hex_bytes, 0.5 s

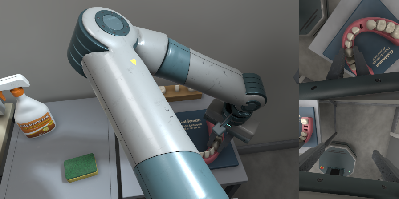R 453 483 460, 0 100 0, 100 0 3, 128. L 200 699 380, -7 100 3, -82 -8 57, 22. Camera 1506, 0 78 62, 100 0 0

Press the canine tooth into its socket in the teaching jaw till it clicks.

8008018008008008000008037FA839800800800D98
